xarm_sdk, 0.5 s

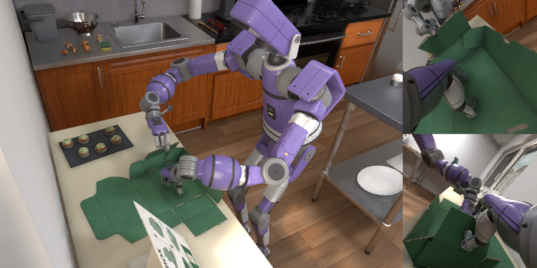R 518 -73 960, 10 47 -88, 19 86 48, 28, tips 16 17 107, 16 77 108, 6 44 74, -10 40 66. L 535 20 849, 2 0 -100, -10 99 -1, 29, tips 15 -16 107, 16 -77 108, 6 -43 74, -10 -41 66. Base. Camera 947 782 1772, -46 -65 -60, -84 54 5
right.set_servo_cartesian([518.1, -72.9, 959.8, 151.5, 0.0, 167.8])
right.set_gripper_position(251)
right.move_thumb(15.6, 17.0, 106.5)
right.move_index(16.0, 77.0, 107.7)
right.move_middle(6.3, 43.6, 74.1)
right.move_ring(-10.0, 40.2, 65.7)
left.set_servo_cartesian([535.3, 20.1, 849.2, -179.6, 1.0, -174.0])
left.set_gripper_position(256)
left.move_thumb(14.6, -16.5, 106.9)
left.move_index(16.0, -77.4, 107.5)
left.move_middle(6.1, -43.5, 74.1)
left.move_ring(-10.0, -40.5, 66.0)
base.move(0.0, 0.0, 0.0)

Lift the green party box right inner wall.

right.set_servo_cartesian([521.4, -118.5, 964.7, 151.9, 0.0, 167.8])
right.set_gripper_position(255)
right.move_thumb(15.5, 16.8, 106.6)
right.move_index(15.9, 76.8, 107.7)
right.move_middle(6.3, 43.5, 74.1)
right.move_ring(-9.9, 40.2, 65.8)
left.set_servo_cartesian([533.0, 21.8, 834.1, -180.0, 0.2, -174.3])
left.set_gripper_position(253)
left.move_thumb(13.6, -17.3, 109.0)
left.move_index(15.9, -76.7, 109.2)
left.move_middle(6.1, -43.5, 74.2)
left.move_ring(-10.0, -40.5, 66.1)
base.move(0.2, -0.1, 0.0)
